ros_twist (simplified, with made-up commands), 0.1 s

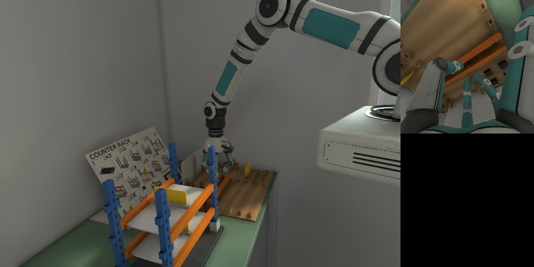R 634 -15 943, 0 1 -100, 93 36 0, 30, tips 0 -26 146, 113 -37 129, 13 17 146, -13 18 146, -109 -36 133. Base. Camera -13 699 1368, 69 -67 -26, -71 -71 -5

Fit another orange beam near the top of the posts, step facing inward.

twist: {linear: {x: 0.013, y: -0.064, z: -0.136}, angular: {x: 0.00, y: 0.00, z: 0.00}}
gripper: {position: 0.027}
thumb: {thumb_x: 0.000, thumb_y: -0.013, thumb_z: 0.000}
index: {index_x: 0.000, index_y: 0.000, index_z: 0.000}
middle: {middle_x: 0.000, middle_y: 0.000, middle_z: 0.000}
ring: {ring_x: 0.009, ring_y: -0.006, ring_z: -0.002}
little: {little_x: 0.000, little_y: 0.000, little_z: 0.000}
cmd_vel: {linear: {x: 0.000, y: 0.000}, angular: {z: 0.00}}
